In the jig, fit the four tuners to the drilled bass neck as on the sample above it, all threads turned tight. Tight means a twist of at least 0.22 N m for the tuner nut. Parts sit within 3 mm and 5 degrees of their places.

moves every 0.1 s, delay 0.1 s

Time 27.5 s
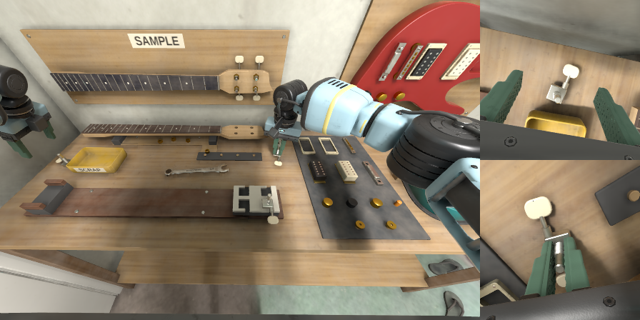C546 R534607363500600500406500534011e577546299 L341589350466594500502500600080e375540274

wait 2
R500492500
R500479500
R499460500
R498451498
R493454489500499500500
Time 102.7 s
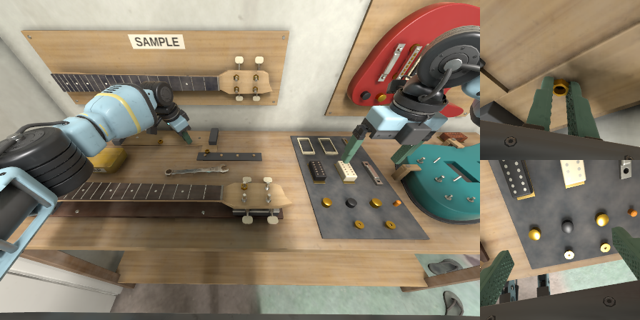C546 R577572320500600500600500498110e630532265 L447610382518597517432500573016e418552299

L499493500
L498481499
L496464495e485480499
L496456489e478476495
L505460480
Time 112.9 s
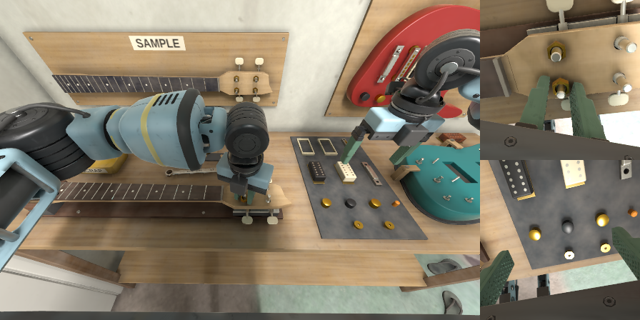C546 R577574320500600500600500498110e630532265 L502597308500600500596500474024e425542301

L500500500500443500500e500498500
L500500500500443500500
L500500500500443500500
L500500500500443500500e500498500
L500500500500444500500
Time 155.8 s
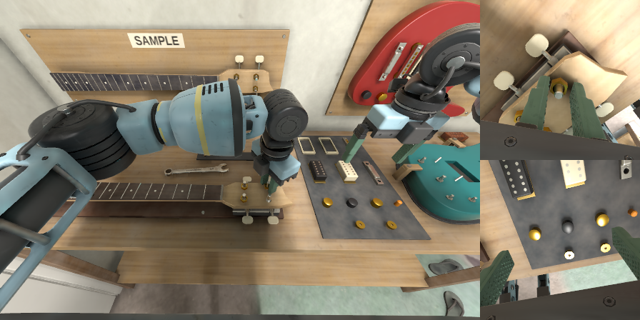C546 R577572319500600500600500498110e630532265 L518595317500600499553499415024e443541301

L500500500500467500500
L500500500500450500500e500497500
L500500501500444500500
L500500500500444500500
L500500500500444500500e500499500
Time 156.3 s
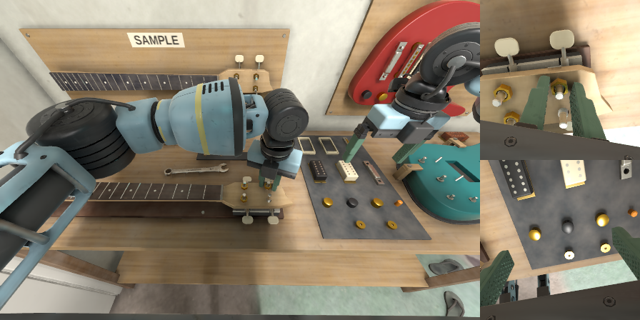C546 R577572319500600500600500498110e630532265 L518595317500600500599500484024e443541301

L500500500500443500500
L500500500500443500500e501498500
L500500500501443500500
L500500500501444500500e501498500
L500500500500443499500
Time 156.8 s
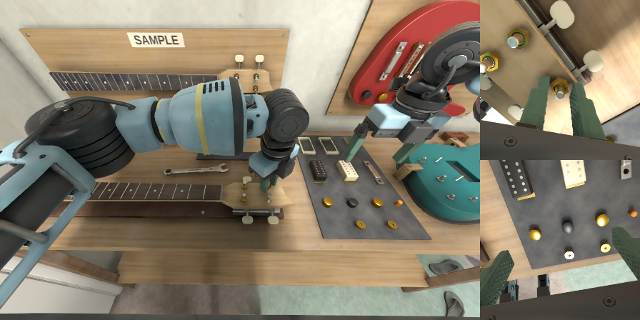C546 R577571319500600500600500498110e630532265 L518595317500600501570500572024e443540301

L500500500500444499500e500497500
L499500500500443500500
L500500500500443500500
L500500500500443500500e502500500
L500500500500444499500
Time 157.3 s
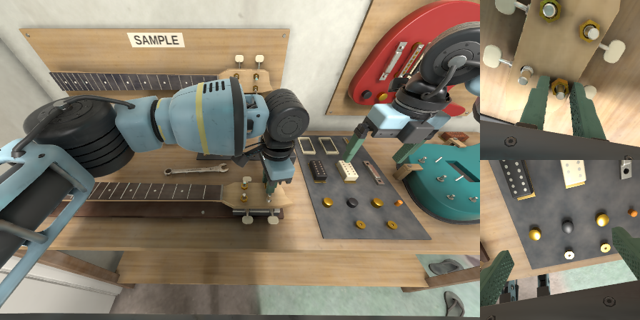C546 R577571319500600500600500498110e630532265 L518595317500600500471499596024e443539301

L500500500500444499500e500497500
L500501500500442500500
L500500500500442500500
L500500500500440500500e501498500
L500500500500440499500
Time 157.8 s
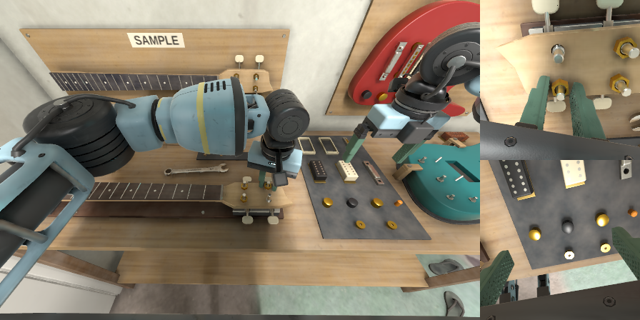C546 R577572319500600500600500498110e630532265 L518595317499600500400499508024e443538301

L500500500500442499500e500496500
L500500500500443500500
L500500500500443500500
L500500500500444500500e500499500
L500499500500454500476
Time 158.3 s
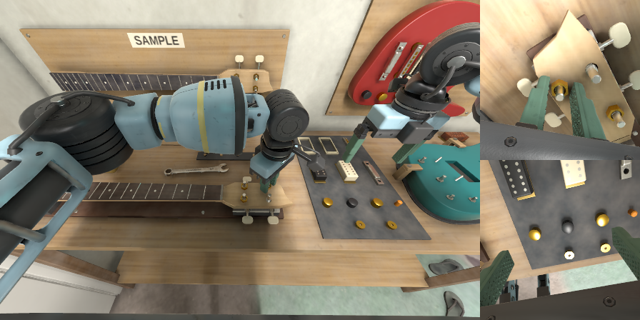C546 R577572319500600500600500498110e630532265 L518595317500600499437499422024e443538301

L500500500500476500500
hold
hold
L500500500500511500500
L500500500500533500500e500500500
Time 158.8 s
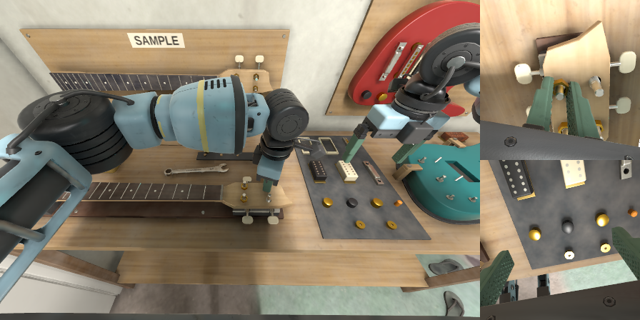C546 R577572319500600500600500498110e630532265 L518595317500600499463499407016e443537301

L500500500500550500500
L500500500500556500500e500500500
L500500500500557500500
L500500500500558500500
L500500500500559500500e499500500
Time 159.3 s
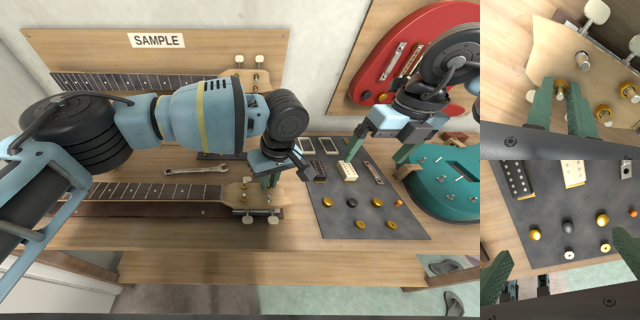C546 R577572319500600500600500498110e630532265 L518595317500600500403500476016e443538301

L500500500500559500500
L500500500500559500500
L501500500500557501500
L501500500500557501500e502501500
L501500500500556500500
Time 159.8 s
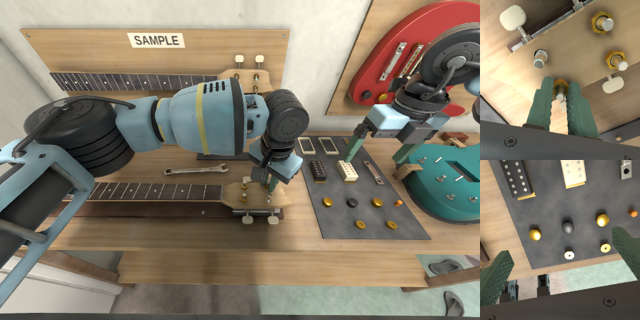C546 R577572319500600500600500498110e630532265 L518595317499600500434499575016e443539301

L501500500500557500500e499499500
L501500500500557500500
L501500500500557500500
L501500500500557500500e500501500
L501500499500557500500
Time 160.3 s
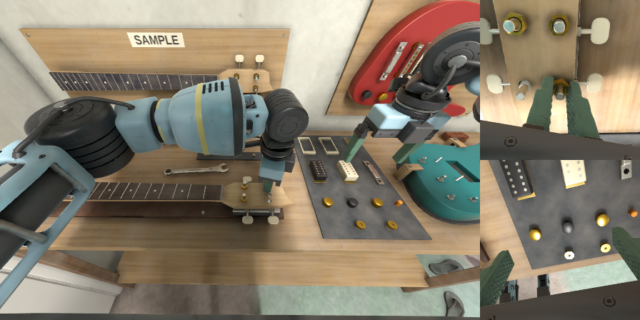C546 R577571319500600500600500498110e630532265 L518595317500600500544500590016e443540301

L501500499500557500500
L501500499500557500500e500500500
L501500499500556500500
L501500499500557500500
L501501499500556500500e500500500
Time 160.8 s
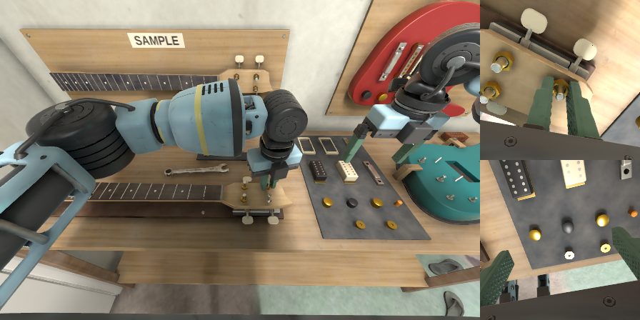C546 R577572319500600500600500498110e630532265 L518595317501600500600499505016e443541301

L501501499500557500500
L500501499500556501500
L500501499500557501500
L500501499500547500510e499499500
L500500499500524500508
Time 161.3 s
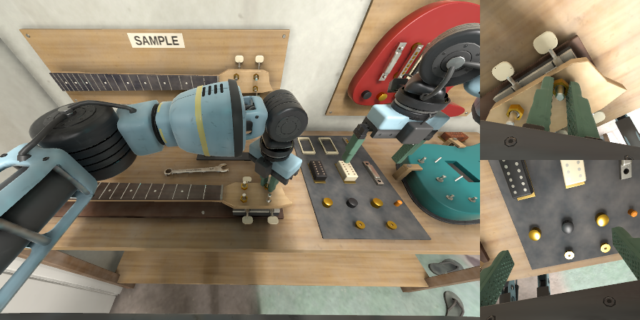C546 R577572319500600500600500498110e630532265 L518596317500600500563500422016e443542301

L500500500
hold
L500500501500489500500
L500500500500467500500
L500500500500450500500
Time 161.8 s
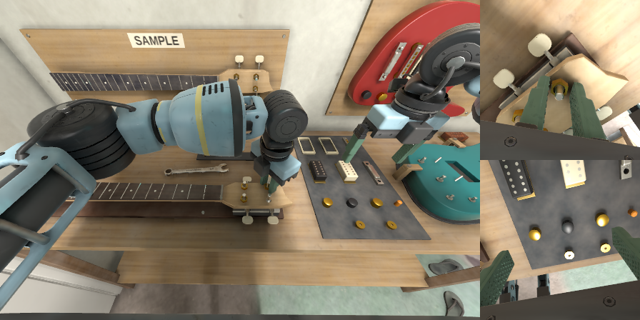C546 R577572319500600500600500498110e630532265 L518596317500600500563500422024e443541301

L500500500500444500500e500498500
L500500500500443499500
L500500500500443499500
L500500500500443500500e501499500
L500500500500443500500
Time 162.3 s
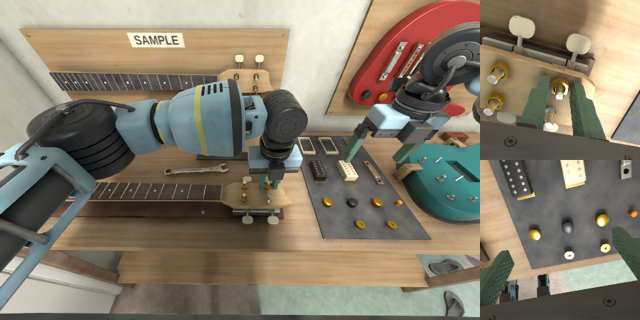C546 R577571319500600500600500498110e630532265 L518595317501600500599499516024e442541301

L500500500500444500500e501497500
L500500500500443500500
L500500500500443500500
L500500500500443500500e501498500
L500500500500443500500
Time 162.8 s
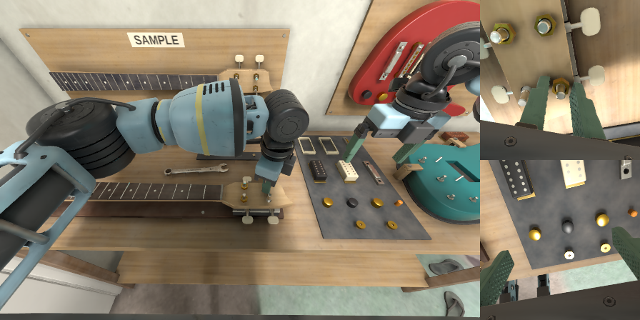C546 R577571319500600500600500498110e630532265 L518595317500600500523500597024e443540301

L500500500500444499500e500497500
L500500500500444499500
L499500500500444500500
L500500500500443500500e502499500
L500500500500443500500
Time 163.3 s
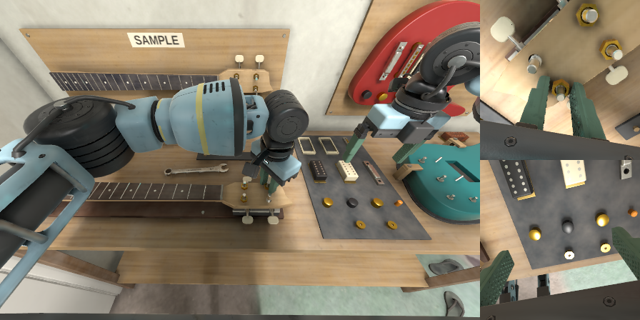C546 R577571319500600500600500498110e630532265 L518595317500600500434500575024e443540301

L500500500500442500500e501498500
L500500500500442500500
L500499500500442499500e500496500
L500500500500443499500
L500500500500443500500
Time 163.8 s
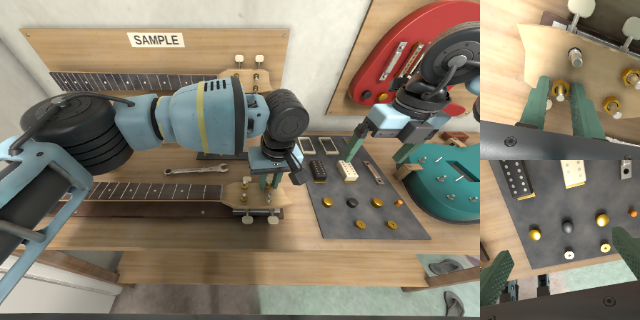C546 R577571319500600500600500498110e630532265 L518595317500600500403500476024e443538301

L500501500500444500500e500498500
L500500500500444500500
L500500500500452500500
L500499500500474500500
L500500500
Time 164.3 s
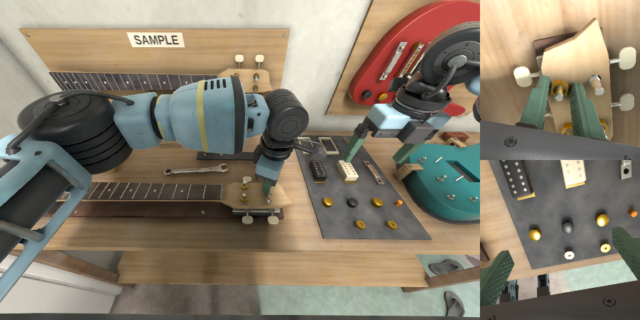C546 R577571319500600500600500498110e630532265 L518595317500600499464499407024e443538301

hold
hold
L500500500501500500476
hold
L500500500500500500500
hold
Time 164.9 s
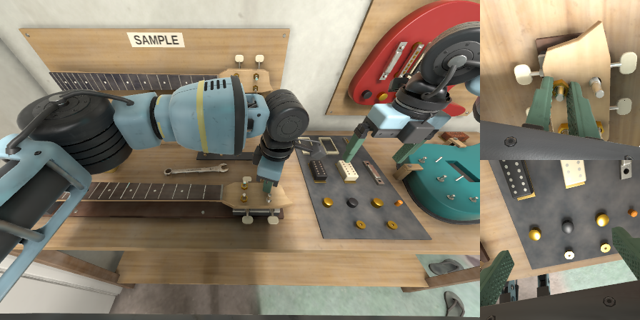C546 R577571319500600500600500498110e630532265 L518595317500600500465500406016e443537301

L500500500500509500500
L500500500500531500500e501500500
L500500500500549500500
L500500500500555500500e500500500
L500500500500556500500
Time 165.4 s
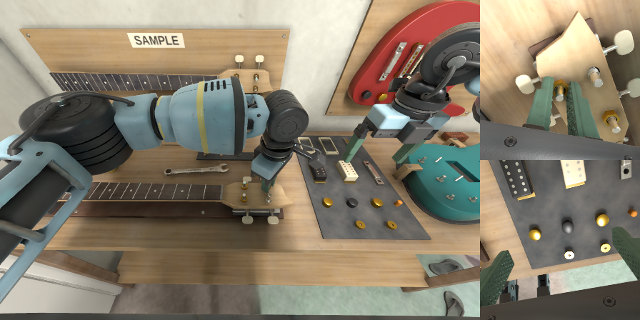C546 R577572319500600500600500498110e630532265 L518596317500600500423500436016e443538301

L500500500500557501500
L500500500500556501500e501501500
L500500500500557500500
L500500500500559500500
L501500500500559501500e502501500
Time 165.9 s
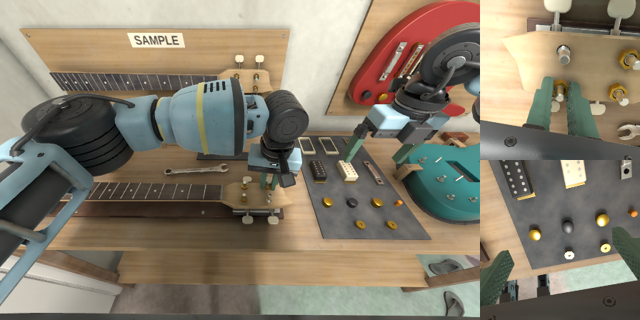C546 R577572319500600500600500498110e630532265 L518596317500600500403500526016e443539301

L501500500500557501500
L501500500500557500500e500499500
L501500500500556500500
L501500500500557500500
L501500500500557500500e500500500
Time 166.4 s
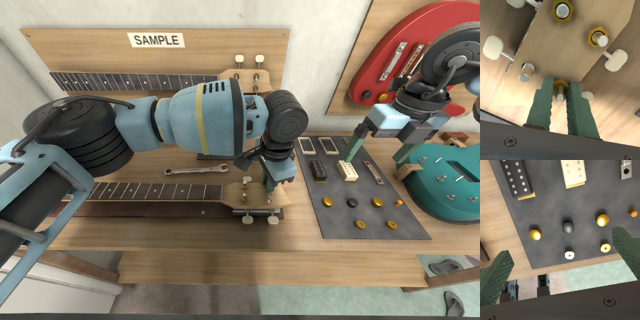C546 R577571319500600500600500498110e630532265 L518596317500600500478500597016e443540301

L501500500500557500500
L501500499500557500500
L501500499500557500500e500500500
L501500499500556500500
L501500499500557500500
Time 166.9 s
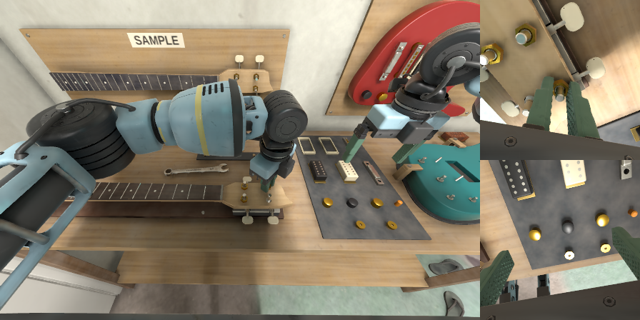C546 R577572319500600500600500498110e630532265 L518596317500600500575500567016e443540301

L501500499500557500500e500500500
L501500499500557500500
L501500499500556500500
L501500499500557500500e500500500
L500500499500557500500
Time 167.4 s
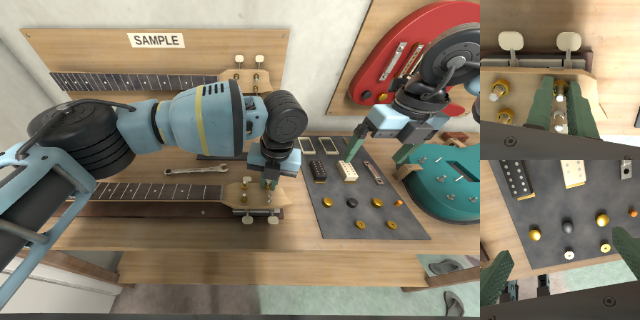C546 R577572319500600500600500498110e630532265 L518596317500600500590500457016e443541301

L500500499500549500510
L500500499500529500508
hold
hold
L500500500499493500500
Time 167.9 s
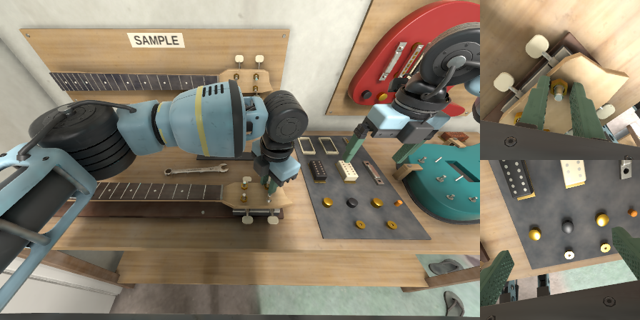C546 R577572319500600500600500498110e630532265 L518596317500600500552500415024e443541301

L500500500499472500500e501497500
L500500500500452500500
L500500501501444500500
L500500500500443500500e500499500
L500500500500444500500
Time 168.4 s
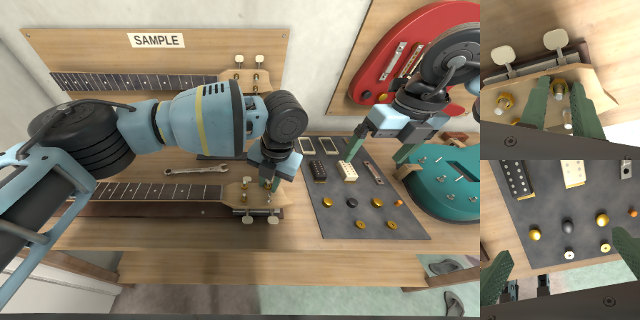C546 R577572319500600500600500498110e630532265 L518596317500600500595500470024e443541301

L500500500500444500500
L500500500500444499500e499498500
L500500500501443500500
L500500500500444500500
L500500500500443500500e501499500
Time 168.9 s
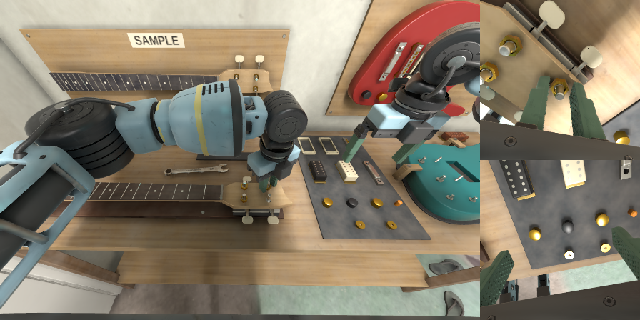C546 R577572319500600500600500498110e630532265 L518596317500600500573500569024e443541301

L499500501500444500500
L500500500500443500500e501498500
L500500500500444500500
L500500500500444500500e501498500
L500500500500443499500
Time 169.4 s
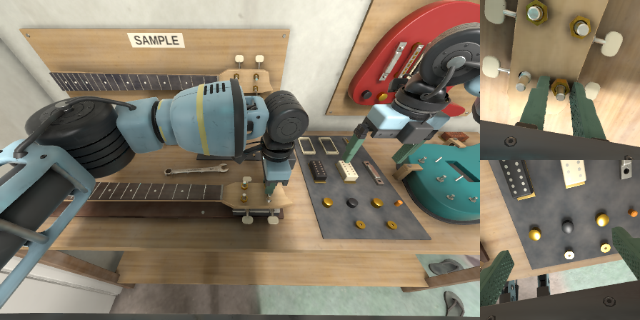C546 R577572319500600500600500498110e630532265 L518596317500600500486500599024e443540301

L500499500500443499500
L500500500500444500500e501498500
L500500500500444500500
L500500500500443500500e501497500
L500500500500443500500
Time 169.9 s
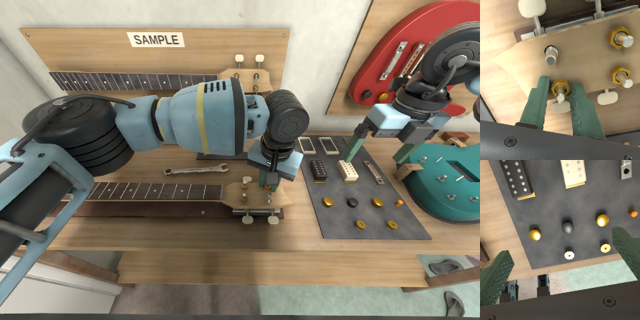C546 R577571319500600500600500498110e630532265 L518595317500600500407500536024e443539301

L500500500500443500500
L500500500500444500500e498497499
L500500500500443500500
L500500500501444500500
L500501499500447500476e499498500
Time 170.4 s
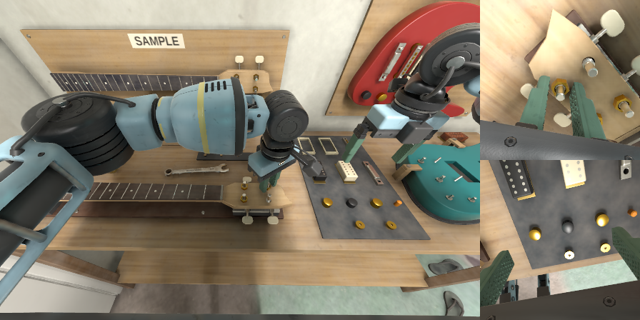C546 R577572320500600500600500498110e630532265 L518596317499600499431499428024e443539301

L500500500500467499500
L500500500500488499500
hold
L500500500500504500500
L500500500500523500500
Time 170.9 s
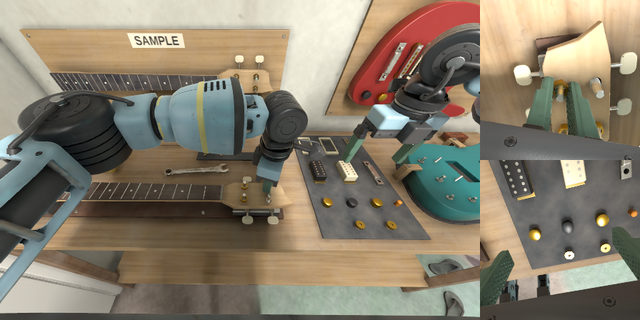C546 R577572319500600500600500498110e630532265 L518596317500600499464499407016e443538301

L500500500500543500500
L500500500500552500500e500500500
L500500500500553500500
L500500500500553500500
L500500500500554500500
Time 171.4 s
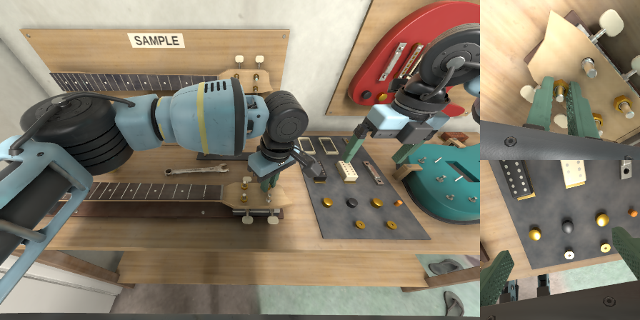C546 R577572319500600500600500498110e630532265 L518596317500600500411500454016e443538301

L500500500500554500500e499500500
L500500500500553500500
L501500500500553500500
L501500500500553501500e502501500
L501500500500554500500
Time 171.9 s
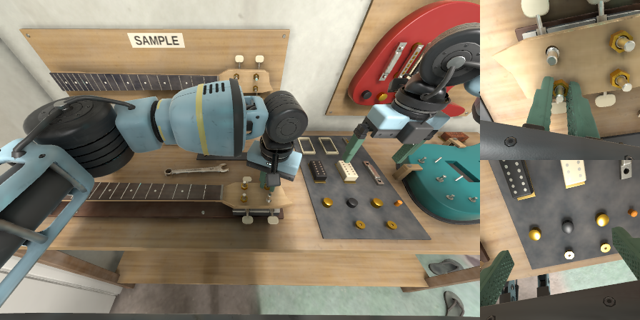C546 R577572319500600500600500498110e630532265 L518596317500600500419500559016e443540301

L501500500500554500500e500499500
L501500500500554500500
L501500500500554500500
L501500500500554500500e500499500
L501500500500554500500
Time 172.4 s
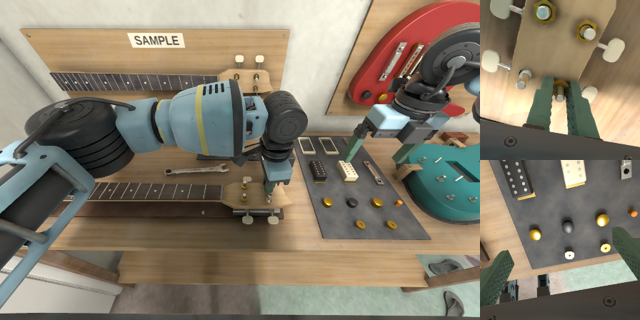C546 R577572319500600500600500498110e630532265 L518596317500600500507500600016e443540301

L501500499500553500500
L501500499500552500500
L501500499500548500500e501500500
L501500499500542500500
L501500499500535500500
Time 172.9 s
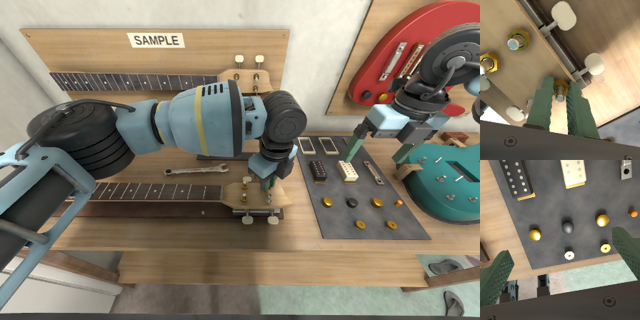C546 R577572319500600500600500498110e630532265 L518596317501600500585500553016e442541301

L501500499500529500500
L501500499500523500500
L501500499500518500500
L501500499500513500500
L501500499500510500500
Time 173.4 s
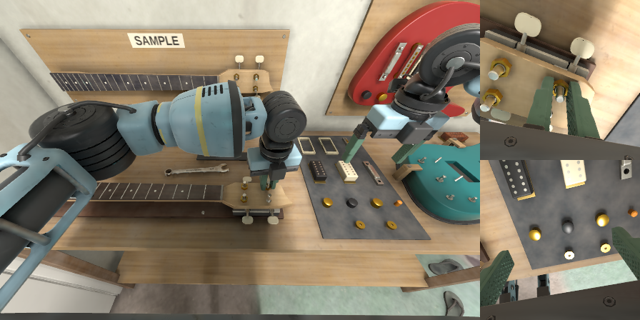C546 R577572319500600500600500498110e630532265 L518596317501600500599499511016e443542301

hold
hold
hold
L501500499500501500510
L501500499500501500508
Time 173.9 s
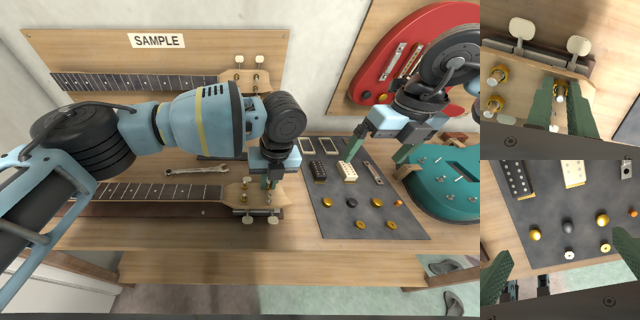C546 R577572319500600500600500498110e630532265 L518596317501600500600499505016e443542301

L500500499
hold
L499495500e500493500
L500485500
L499478501500498500500
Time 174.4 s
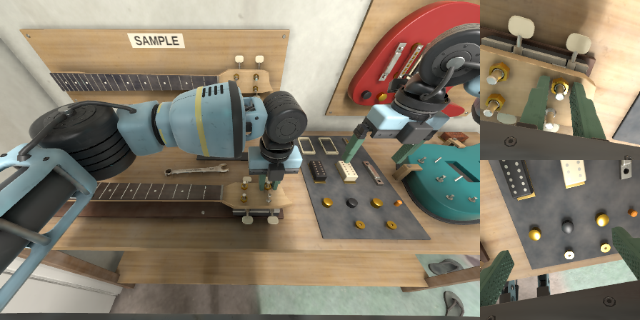C546 R577572319500600500600500498110e630532265 L518595317501600500600499504024e443541301

L497477503500496500500
L491483508500489500506
L483493515500480500500
L476499520500472500507
L472501524500466500500e480497500
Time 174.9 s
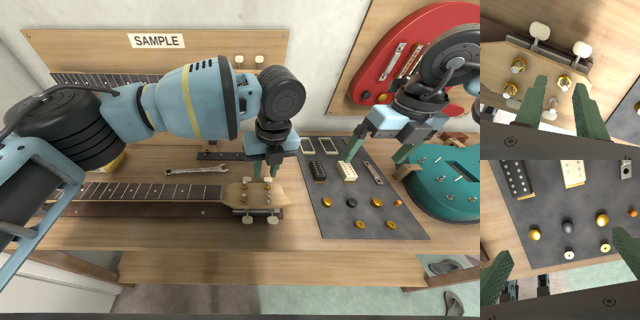C546 R577572319500600500600500498110e630532265 L514586320501600500598499521030e439536301

L470500526500462500506
L469500527500462500500
L468501527499462500507
L469501527499462500500
L469501526500462500507e486498499
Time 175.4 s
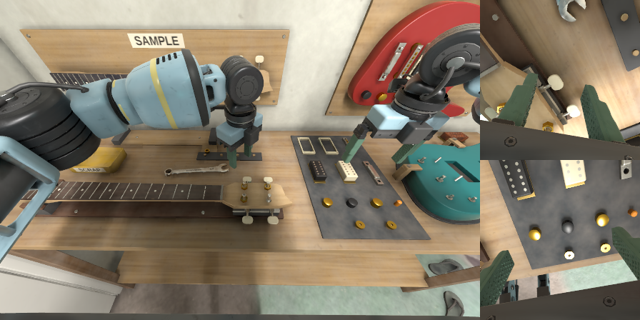C546 R577572319500600500600500498110e630532265 L498586334501600500562500579050e429536301

L470501526500462501500e488496498
L469500527500461500503e490498499
L469500527501462500500e489500498
L469504527501462500500e492502499
L470509526500462500500e494505499
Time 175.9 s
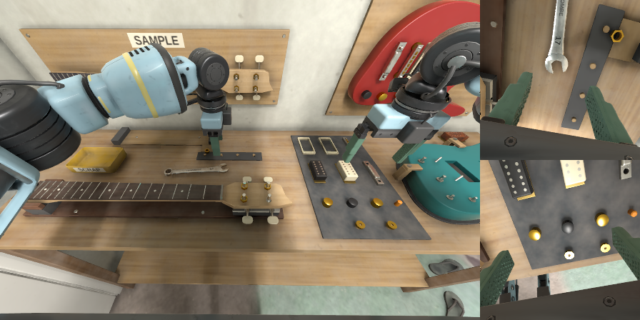C546 R577572319500600500600500498110e630532265 L479587350500600500487500599060e421536299

L472514524500465500500e498507501
L475520521500470500500e500510502
L481520517500476500500e501509501
L487517511500484500500
L493510507501491500500
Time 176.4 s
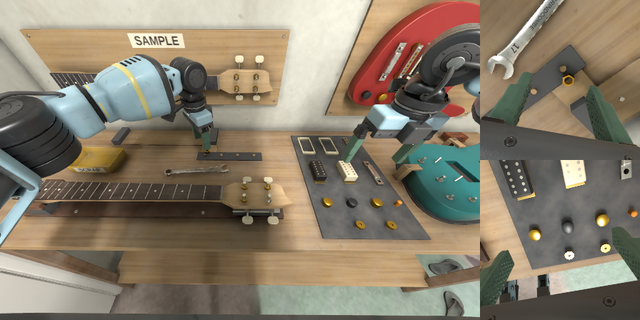C546 R577572319500600500600500498110e630532265 L467595361500600499438501578060e420540300

hold
L499501501500499501500
L500500500
hold
L502503501500500500473
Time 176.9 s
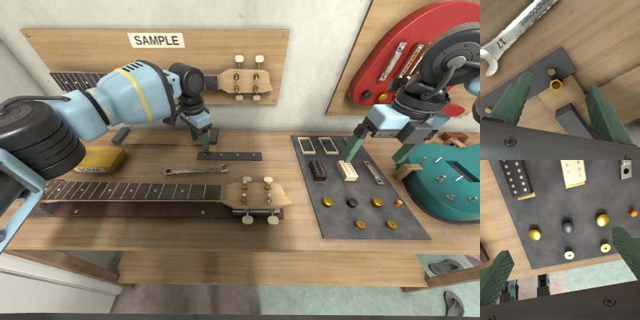C546 R577572319500600500600500498110e630532265 L465598363500600500431500572060e421541300

L506510505
L508518507500500500473
L508522507500499500500
L506521505
L503517503
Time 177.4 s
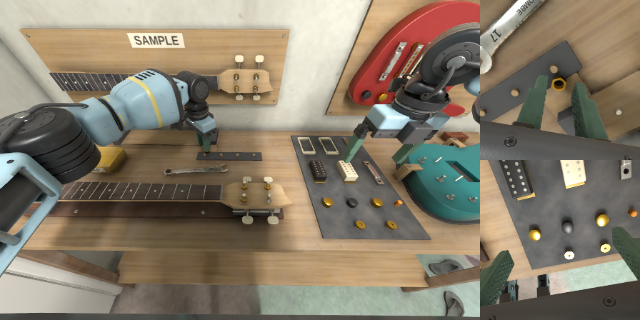C546 R577572319500600500600500498110e630532265 L468606365500600499430500572027e428546301

L501511502
L500508500
L500505500
hold
hold
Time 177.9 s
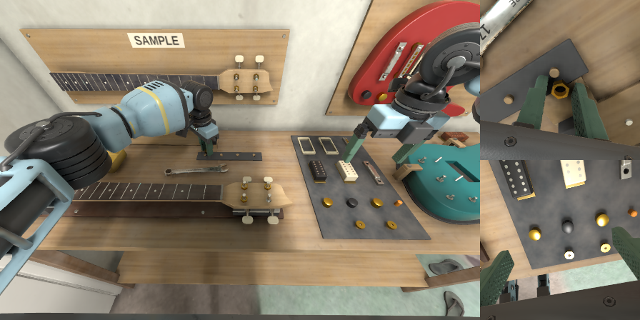C546 R577572319500600500600500498110e630532265 L468610366500600500430500572028e429548301

L500502500500500500472
hold
hold
hold
hold
hold
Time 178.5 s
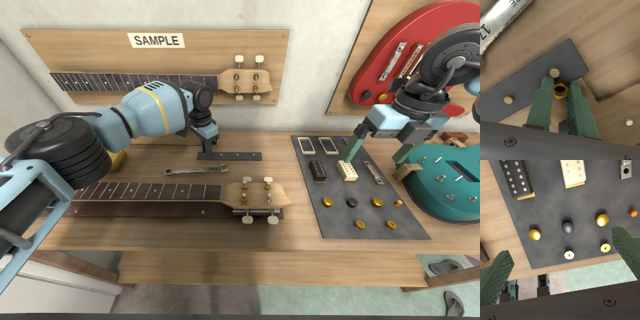C546 R577572319500600500600500498110e630532265 L468610366500600500430500572016e428548301

L500493500
L500481500
L500464499
L503455495e496475500
L511459486e494474499
L520471475500499500500e490483498
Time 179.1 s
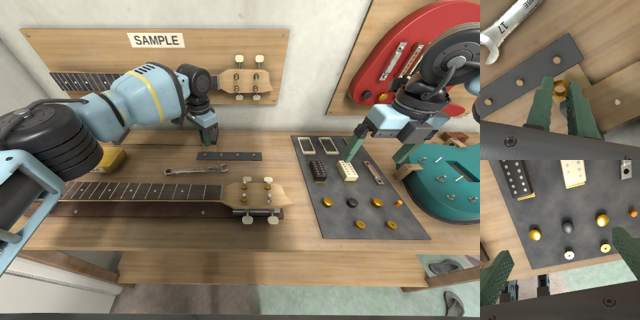C546 R577572319500600500600500498110e630532265 L470594364500600500430500572016e426538300

L530480464500496500500e491489498
L535486458499491500500e495492498
L533491460500482500500e499493499
L530497464500473500500e503495500
L527498469499466499500e505495500
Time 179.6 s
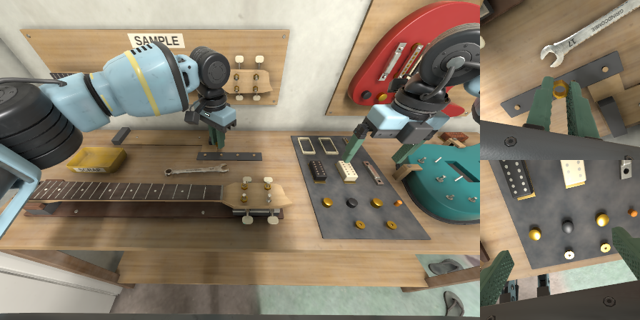C546 R577572319500600500600500498110e630532265 L486586345499600501417499556016e424534300

L525499471499463499500
L524500471500462499500
L525499471500461500500
L525499471500461500500
L524499471500461500500e513492500
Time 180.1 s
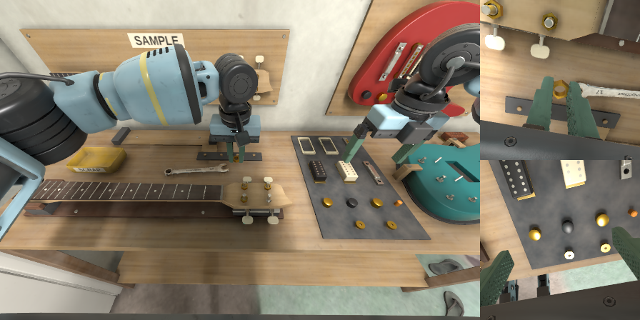C546 R577572319500600500600500498110e630532265 L500585329500600500401500489016e429532300

L524500471500462499500
L524500471500462499500
L523499473500463500500
L522499474500465500500
L518501479500472499500e514495499
